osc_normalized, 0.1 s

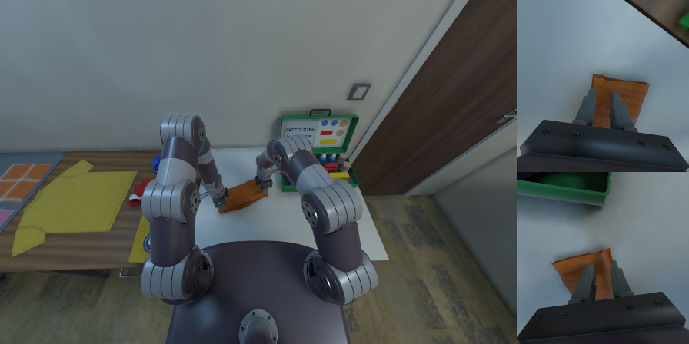R 468 -28 59, 0 0 -100, -94 -33 0, 28. L 380 181 59, 1 0 -100, 94 33 1, 28. Base. Head 0 54. Camera 16 1 842, 58 0 -81, 0 -100 0

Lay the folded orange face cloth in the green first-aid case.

[-0.007, 0.007, 0.003, 0.006, 0.001, -0.056, 0.40, 0.026, -0.002, 0.006, 0.000, -0.001, -0.049, 0.41, 0.000, 0.000, 0.000, 0.000, 0.000]
